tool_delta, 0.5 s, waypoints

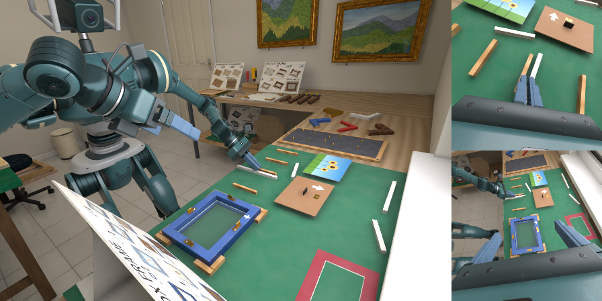R -119 153 441, 49 67 56, 79 -8 -61, 110. L 84 458 818, 64 69 -33, -47 1 -88, 4. Base. Camera 496, -4 42 91, 100 9 0

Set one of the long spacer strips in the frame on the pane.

R500502500500500500500 L496505502498498499496 B500500499
